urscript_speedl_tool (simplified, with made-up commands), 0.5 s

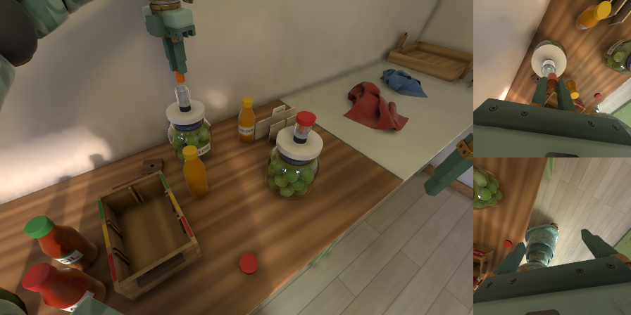R 334 234 152, 0 100 0, 94 0 -34, 110. L -146 210 520, 1 100 -1, 80 -1 -61, 20. Base. Head 20 46. Camera 512, 0 72 70, 100 0 0

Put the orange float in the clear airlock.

right: speedl(in_tool([0.000, 0.000, 0.000, 0.00, 0.00, 0.00]), a=5)
right: rq_move(0)
left: speedl(in_tool([0.009, -0.009, 0.020, 0.00, 0.00, 0.00]), a=5)
left: rq_move(213)
set_base([0.000, 0.000, 0.000])
set_head([0.00, 0.00])
